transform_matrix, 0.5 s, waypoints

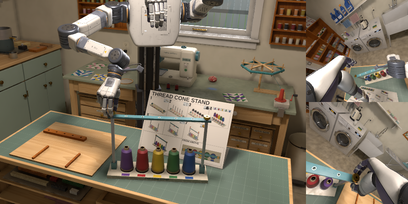R 655 -268 292, 0 -1 -100, 87 -49 0, 31, tips 15 24 124, 24 70 125, 6 70 126, -10 40 65, -22 39 59. L 557 -96 635, 0 0 -100, -100 0 0, 96, tips 15 12 123, 21 -106 124, 4 -106 125, -13 -107 122, -28 -104 102. Base. Camera 1805 -304 840, -90 16 -40, 17 99 2
right matrix: 0.489 0.872 -0.005 0.655 0.872 -0.489 -0.006 -0.268 -0.007 -0.001 -1.000 0.292; gripper: 0.031; thumb: 0.015 0.024 0.124; index: 0.024 0.070 0.125; middle: 0.006 0.070 0.126; ring: -0.010 0.040 0.065; little: -0.022 0.039 0.059
left matrix: 0.001 -1.000 -0.001 0.557 -1.000 -0.001 -0.002 -0.096 0.002 0.001 -1.000 0.635; gripper: 0.096; thumb: 0.015 0.012 0.123; index: 0.021 -0.106 0.124; middle: 0.004 -0.106 0.125; ring: -0.013 -0.107 0.122; little: -0.028 -0.104 0.102
base: 0.000 0.000 0.000

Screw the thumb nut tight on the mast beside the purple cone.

right matrix: -0.362 0.932 -0.007 0.655 0.932 0.362 -0.001 -0.269 0.001 -0.007 -1.000 0.292; index: 0.024 0.069 0.125; middle: 0.006 0.069 0.125; ring: -0.010 0.040 0.066
left matrix: 0.001 -1.000 -0.001 0.557 -1.000 -0.001 -0.001 -0.096 0.001 0.001 -1.000 0.635
